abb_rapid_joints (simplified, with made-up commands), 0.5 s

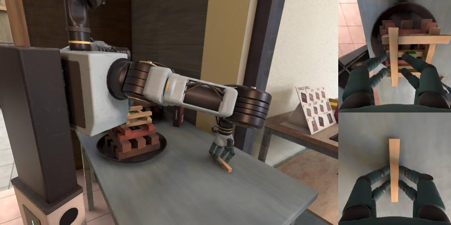R joints 64 76 -86 101 -101 70 -114, 424 -389 864, 0 0 -100, 78 -63 0, 13, tips 19 -15 130, 19 14 131, -19 14 131, -19 -15 131. L joints 107 28 -90 135 -74 84 81, 254 38 1066, 0 0 -100, 90 -44 0, 29, tips 18 22 131, 19 -23 132, -19 -23 131, -19 22 131. Torso joints 741. Base. Camera -321 -558 1321, 81 49 -32, 53 -85 5
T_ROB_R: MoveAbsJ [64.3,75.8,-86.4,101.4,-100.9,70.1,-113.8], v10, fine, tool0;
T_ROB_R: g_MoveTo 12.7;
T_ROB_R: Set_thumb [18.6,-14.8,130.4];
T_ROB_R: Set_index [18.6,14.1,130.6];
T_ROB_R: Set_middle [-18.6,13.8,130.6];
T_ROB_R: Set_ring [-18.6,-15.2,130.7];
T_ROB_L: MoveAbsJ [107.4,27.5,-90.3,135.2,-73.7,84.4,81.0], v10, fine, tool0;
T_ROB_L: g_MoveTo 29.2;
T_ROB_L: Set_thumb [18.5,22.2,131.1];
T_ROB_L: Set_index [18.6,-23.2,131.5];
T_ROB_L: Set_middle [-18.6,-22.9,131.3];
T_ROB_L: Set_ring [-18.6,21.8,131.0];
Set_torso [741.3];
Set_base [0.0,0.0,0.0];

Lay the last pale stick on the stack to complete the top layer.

T_ROB_R: MoveAbsJ [70.0,73.9,-81.9,108.9,-99.0,81.4,-107.5], v150, fine, tool0;
T_ROB_R: g_MoveTo 0.1;
T_ROB_R: Set_thumb [18.5,7.7,118.8];
T_ROB_R: Set_index [18.6,-19.5,109.9];
T_ROB_R: Set_middle [-18.6,-19.6,110.2];
T_ROB_R: Set_ring [-18.6,18.3,110.2];
T_ROB_L: MoveAbsJ [110.0,47.4,-82.7,137.2,-64.6,94.5,66.0], v200, fine, tool0;
T_ROB_L: g_MoveTo 28.3;
T_ROB_L: Set_thumb [18.5,22.9,131.1];
T_ROB_L: Set_index [18.6,-22.2,131.5];
T_ROB_L: Set_middle [-18.6,-22.8,131.3];
T_ROB_L: Set_ring [-18.6,22.6,131.0];
